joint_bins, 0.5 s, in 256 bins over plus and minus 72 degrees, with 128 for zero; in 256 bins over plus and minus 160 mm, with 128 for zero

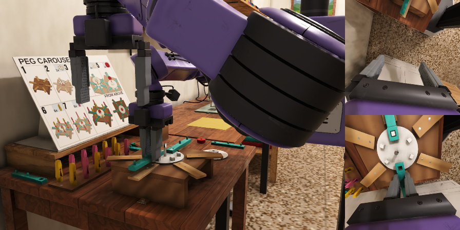R joints 82 -13 95 75 -61 -116 41, 385 182 107, 0 0 -100, -100 9 0, 17. L joints 152 95 59 124 32 162 -119, 343 396 277, 0 0 -100, -99 -16 0, 94. Torso joints 676. Base. Camera 69 793 346, 38 -90 -21, -92 -39 -1

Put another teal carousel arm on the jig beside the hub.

126 128 126 128 126 130 127 0 128 128 128 128 128 128 128 255 128 128 128 128
